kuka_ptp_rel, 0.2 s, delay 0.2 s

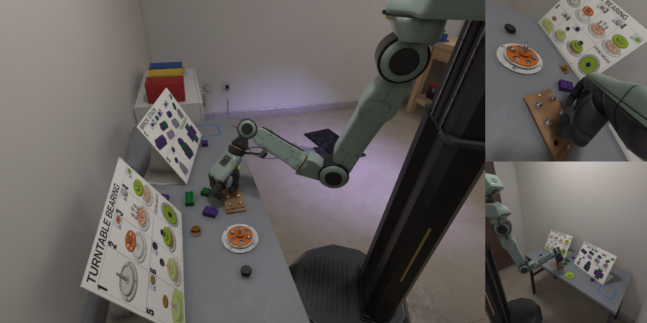R joints 1 8 108 31 -94 -51, 549 105 26, 0 0 -100, 53 85 0, 10, tips 22 35 129, 24 77 131, 8 52 90, -13 48 80. Torso joints 582. Base. Camera 267 847 716, 23 -79 -56, -96 -28 0

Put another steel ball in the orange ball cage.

PTP_REL {A1 -0.08, A2 -0.16, A3 -0.31, A4 -0.05, A5 0.45, A6 -0.19}
GRIP(3.1)
SET_thumb({thumb_x 0.0, thumb_y 5.4, thumb_z 0.0})
SET_index({index_x 0.0, index_y -4.9, index_z 0.1})
